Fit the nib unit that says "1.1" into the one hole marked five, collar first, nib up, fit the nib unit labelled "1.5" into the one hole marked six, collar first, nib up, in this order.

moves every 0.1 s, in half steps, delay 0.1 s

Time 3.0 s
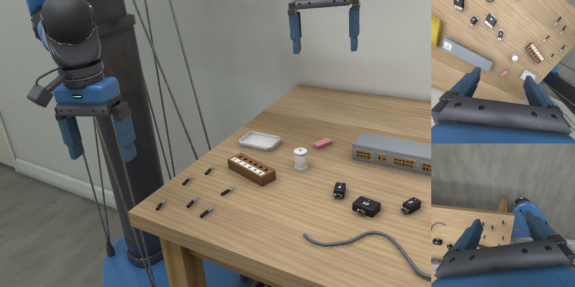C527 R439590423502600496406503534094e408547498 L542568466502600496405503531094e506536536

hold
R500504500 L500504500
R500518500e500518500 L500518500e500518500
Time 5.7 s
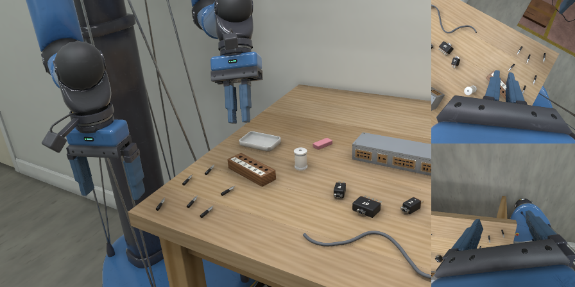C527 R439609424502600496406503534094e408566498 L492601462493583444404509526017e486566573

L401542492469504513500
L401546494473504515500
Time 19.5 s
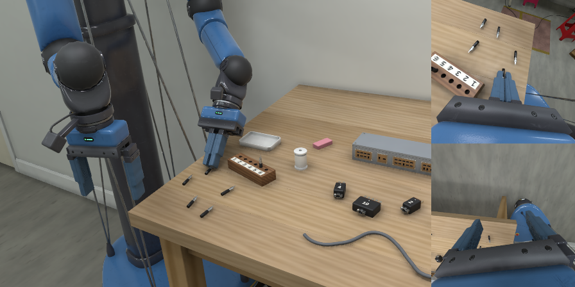C527 R439609424502600496406503534094e408566498 L479631478466571438413500549005e483565589

L502476498500502498500
L508458495495516488500
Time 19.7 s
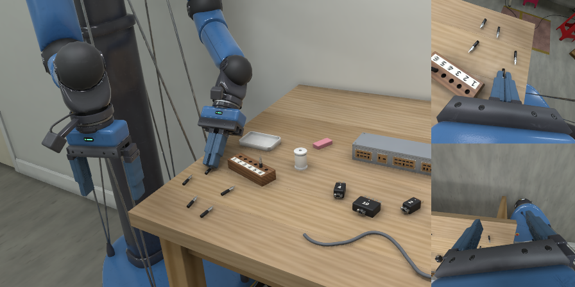C527 R439609423502600496406503534094e408566498 L479630478466571438413500549005e483565589

L513448493490534477500
L517452490483552468500
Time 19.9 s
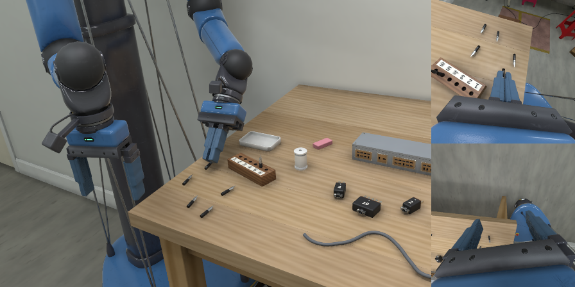C527 R439609423502600496406503534094e408566498 L480625477465571439417507556005e483565588

L521462488478566460500
L523470488476572458500
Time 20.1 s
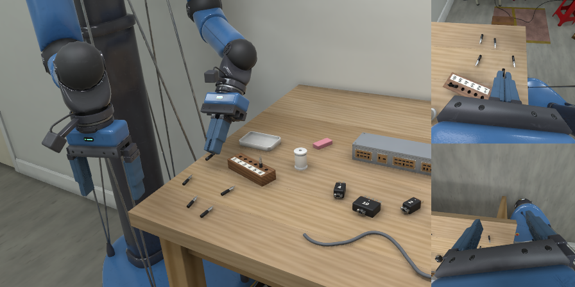C527 R439609424502600496406503534094e408566498 L482620476461572442434522572005e483566585

L521478490476574458500
L521482490472574461500
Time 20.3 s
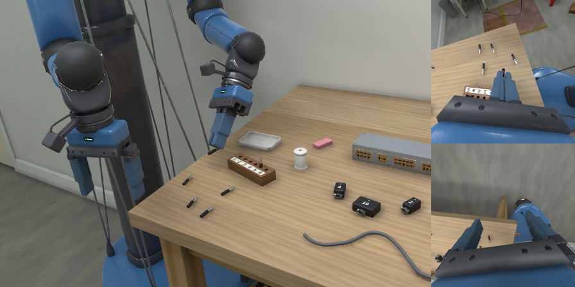C527 R439609424502600496406503534094e408566498 L484617475458573445453535581005e483566583

L521482490470576463500
L521484490470576465500
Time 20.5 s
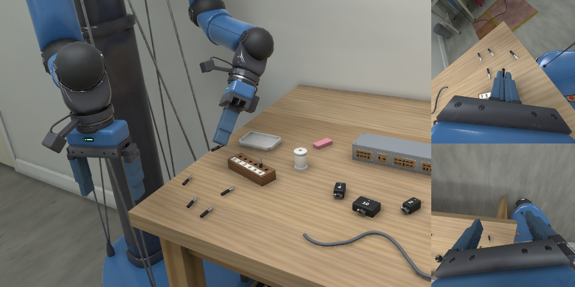C527 R439609423502600496406503534094e408566498 L487615474454574451492551585005e486566576

L521488490469576467500
L521490490467576469500
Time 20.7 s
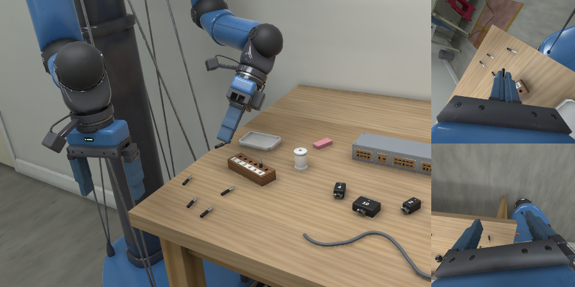C527 R439609424502600496406503534094e408566498 L489614473451575455515558580005e487566573

L521490490465576471500
L521492490463576475500
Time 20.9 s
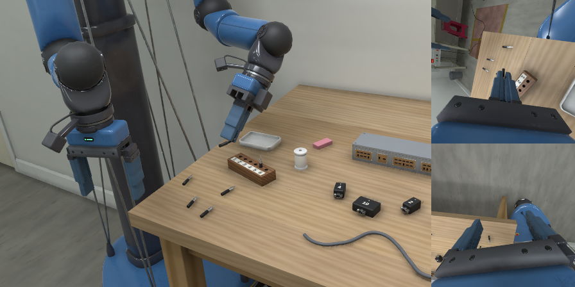C527 R439609423502600496406503534094e408566498 L492612472447575462550565558005e491566566

L521492490462576478500
L521492490460576478500
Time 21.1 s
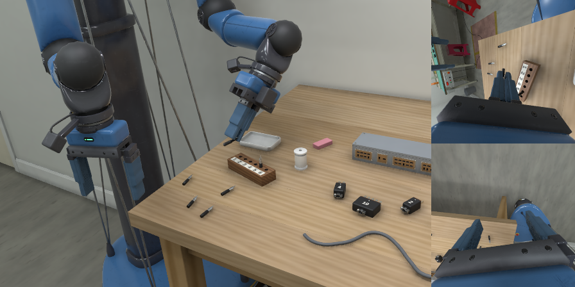C527 R439609423502600496406503534094e408566498 L494612471444575466565566538005e492565563

L521494490458576480500
L521496490458574484500
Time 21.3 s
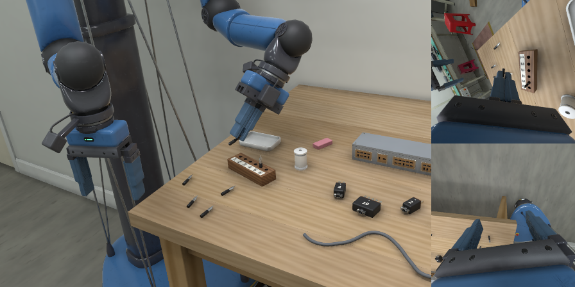C527 R439609423502600496406503534094e408566498 L496611470441575471577564507005e495564558

L523498490456574486500
L523500490454576486500
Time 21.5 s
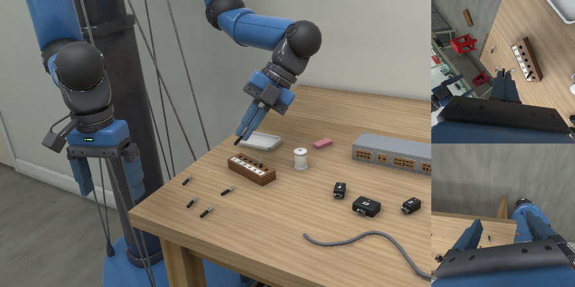C527 R439609423502600496406503534094e408566498 L498610469437574477578557475005e498563553

L523500490453574489500
L525502490453574493500
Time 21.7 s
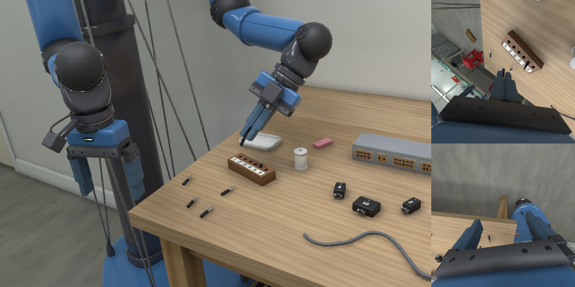C527 R439609423502600496406503534094e408566498 L502611467434574484564543437005e503559546

L525506490451574495500
L527510487449572497500
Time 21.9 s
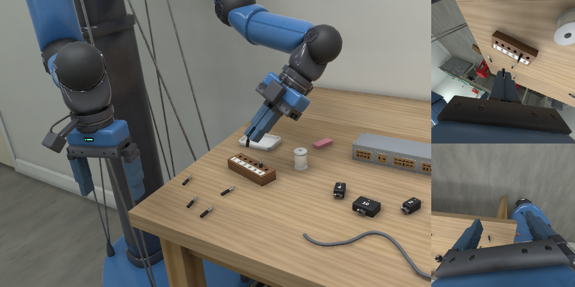C527 R439609423502600496406503534094e408566498 L504611466433573488550533420005e505558543

L529518487452568499500
L527530487464550500500
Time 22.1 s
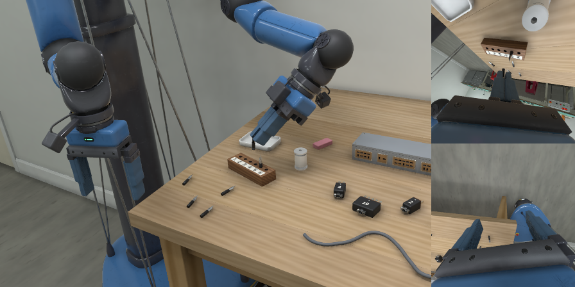C527 R439609423502600496406503534094e408566498 L507612465430571493525515404005e508554537

L523540490478528498500
L514536495490512499500
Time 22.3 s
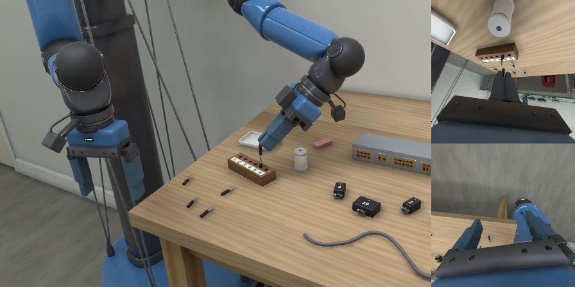C527 R439609423502600496406503534094e408566498 L510616463429570497503499400005e514547528

L504526500498504498500
L500514500
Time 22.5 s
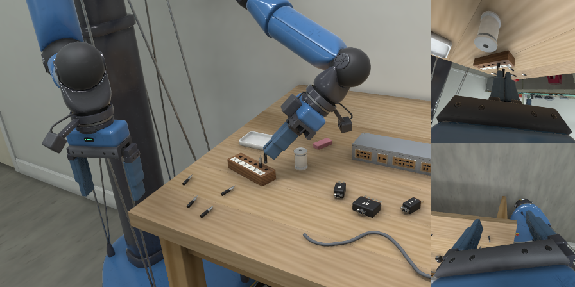C527 R439609423502600496406503534094e408566498 L511619463429570498500497400005e515546527

hold
hold
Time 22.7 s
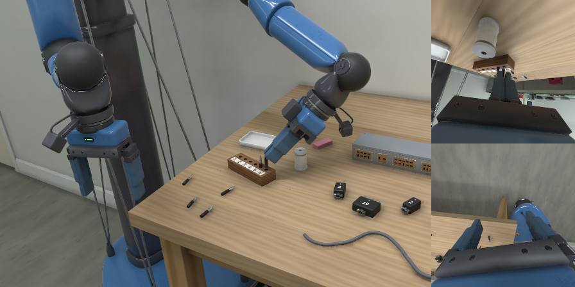C527 R439609423502600496406503534094e408566498 L511621463429571498499497400005e516545526

hold
L500500500
L500502498
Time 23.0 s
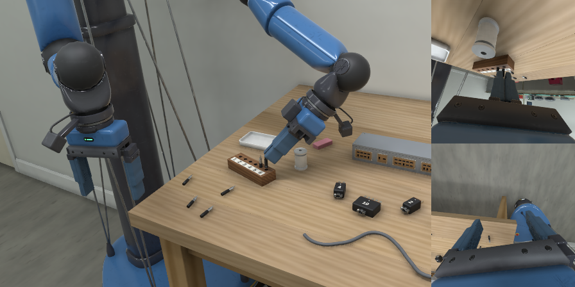C527 R439609424502600496406503534094e408566498 L511621463429571498499497400005e516545526

L500502498
L500504500
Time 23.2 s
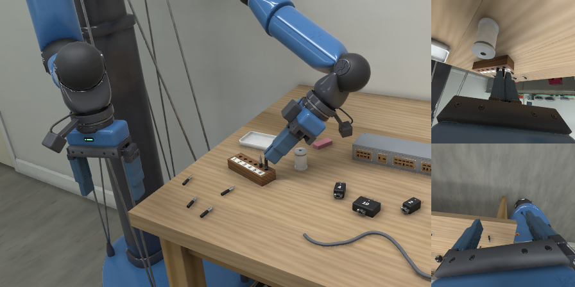C527 R439609423502600496406503534094e408566498 L511622463429571498499497400005e516544525

L500504500
L500504500
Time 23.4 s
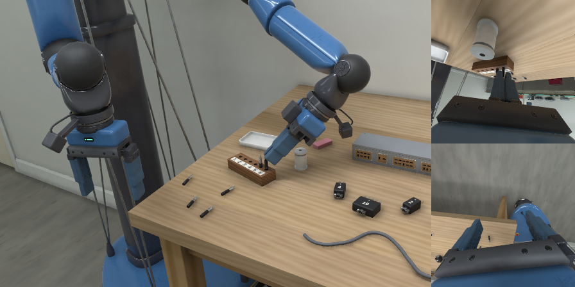C527 R439609423502600496406503534094e408566498 L511622462429571498499497400005e516544525

L500506500
L500506500
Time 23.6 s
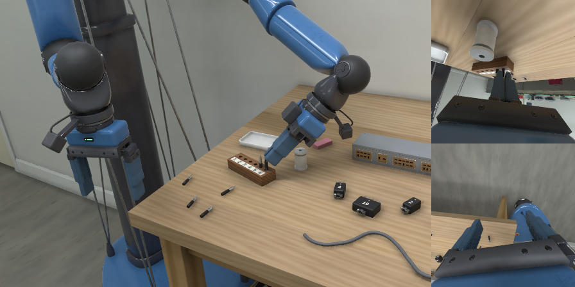C527 R439609423502600496406503534094e408566498 L511623462429571498499497400005e517543524

hold
hold
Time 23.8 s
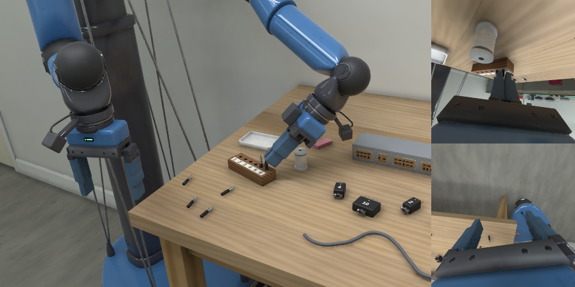C527 R439609423502600496406503534094e408566498 L511623462429571498499497400005e517543523

hold
hold
L500504500
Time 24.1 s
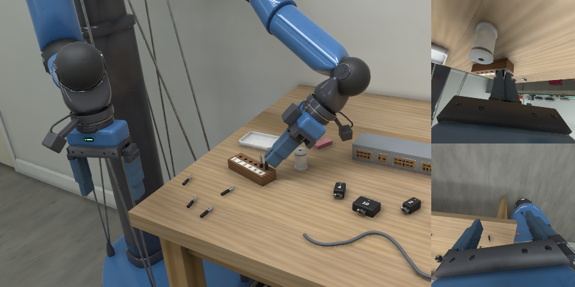C527 R439609423502600496406503534094e408566498 L511623462429571498499497400005e517543523

L500506500
L500506500
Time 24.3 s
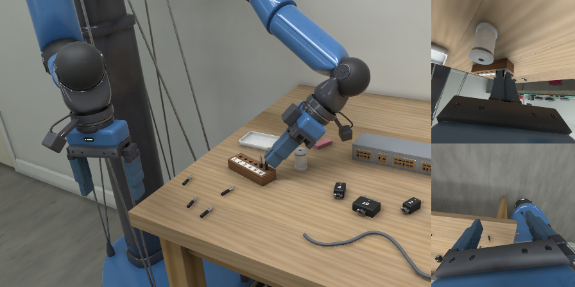C527 R439609424502600496406503534094e408566498 L511624462429571498499497400005e517542523

L500506500500500500512
hold
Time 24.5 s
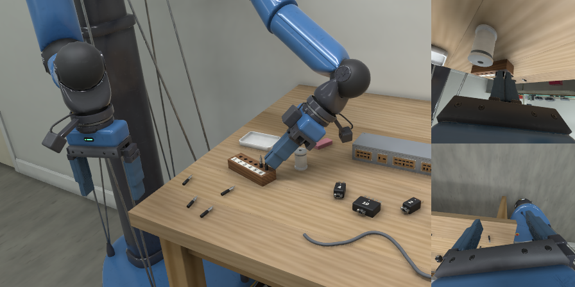C527 R439609423502600496406503534094e408566498 L511625462429571498499497400005e518540521

hold
hold
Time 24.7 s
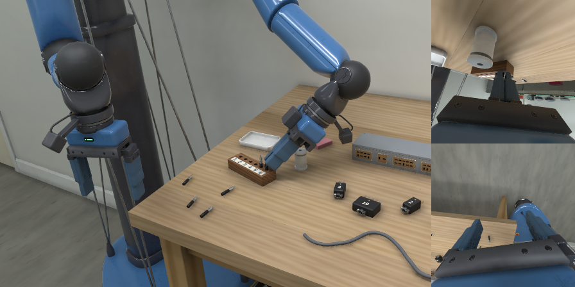C527 R439609423502600496406503534094e408566498 L511625462429571498499497400017e518540521

hold
hold
L506492501
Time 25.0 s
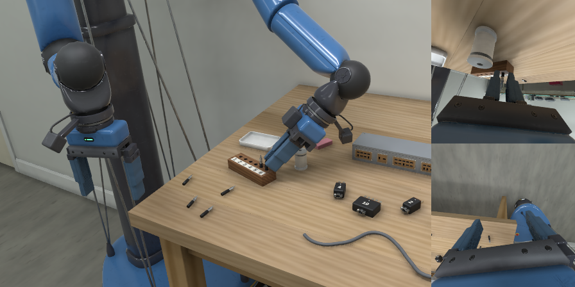C527 R439609423502600496406503534094e408566498 L511625462429571498499497400017e518540521

L516480502500500500540
L530464503500500500540
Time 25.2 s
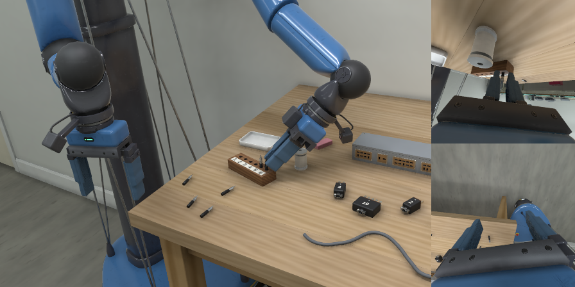C527 R439609423502600496406503534094e408566498 L512624462429571498499497400017e518541522

L540450502500500500540
L544442502500500500540
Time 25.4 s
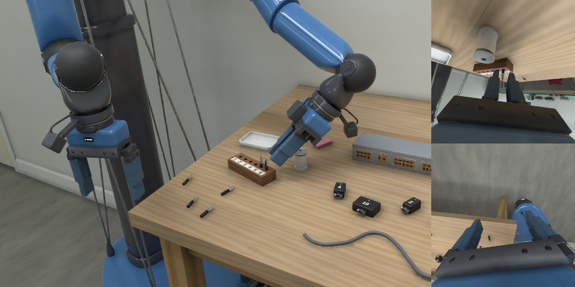C527 R439609423502600496406503534094e408566498 L515621463429571498499497400027e519542524

L542442502500500500540
L530456501500500502538
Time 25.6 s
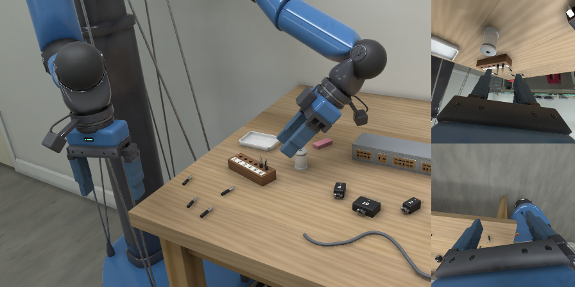C527 R439609424502600496406503534094e408566498 L522613463430571498500496400057e521543526

L518474502
L508488501
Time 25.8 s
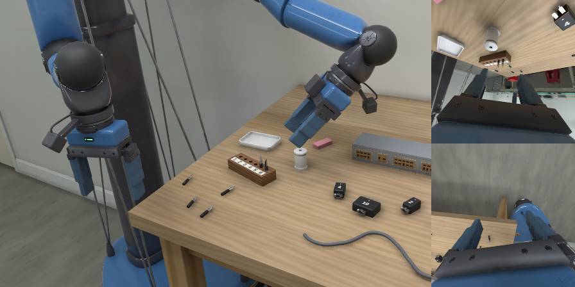C527 R439609424502600496406503534094e408566498 L524608463429571498500496400078e522542526

hold
hold
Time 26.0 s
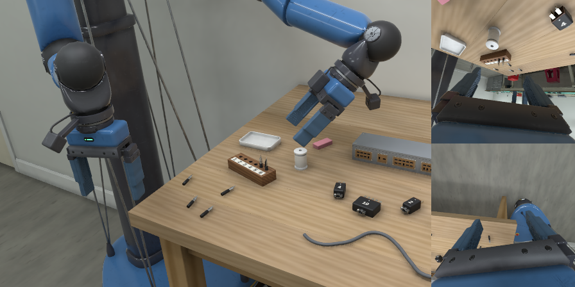C527 R439609423502600496406503534094e408566498 L525608463429571498500496400094e522542526

hold
hold
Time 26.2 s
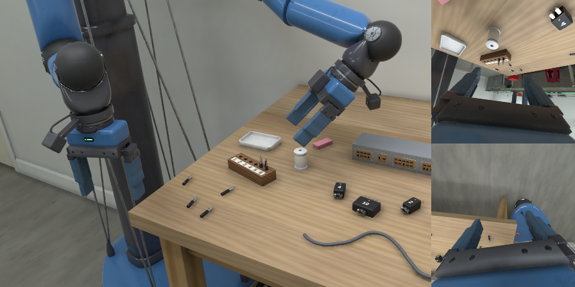C527 R439609423502600496406503534094e408566498 L525608463429570498500497400094e522542526

hold
hold
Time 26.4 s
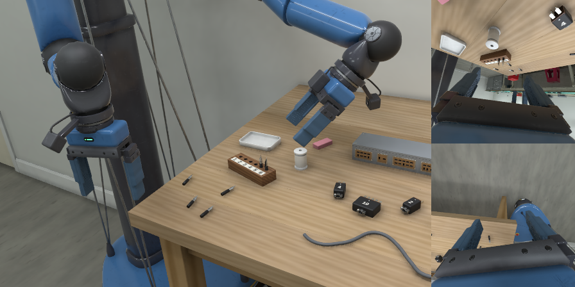C527 R439609423502600496406503534094e408566498 L525608463429570498500497400094e522542526

hold
hold
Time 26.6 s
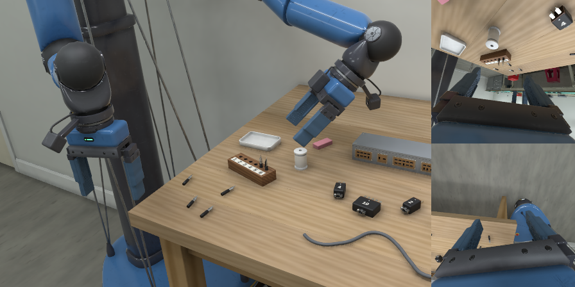C527 R439609423502600496406503534094e408566498 L525608463429570498500497400094e522542526

hold
hold
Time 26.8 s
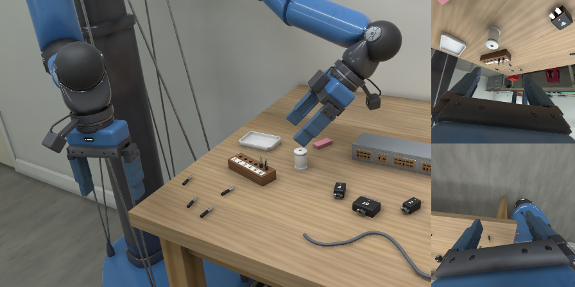C527 R439609423502600496406503534094e408566498 L525608463429570498500497400094e522542526

done
